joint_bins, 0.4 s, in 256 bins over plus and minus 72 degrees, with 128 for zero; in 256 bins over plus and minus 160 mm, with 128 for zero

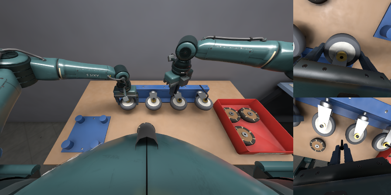R joints 97 37 -96 107 94 -86 -140, 433 -130 201, 0 0 -100, 49 -87 0, 12. L joints 91 29 -111 96 -91 69 67, 459 110 82, 0 0 -100, 0 100 0, 99. Torso joints 446. Base. Head 0 50. Camera 107 0 549, 64 0 -77, 0 -100 0

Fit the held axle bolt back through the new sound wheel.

128 128 128 128 128 128 128 0 128 128 128 128 128 128 129 254 128 128 128 128 128 128
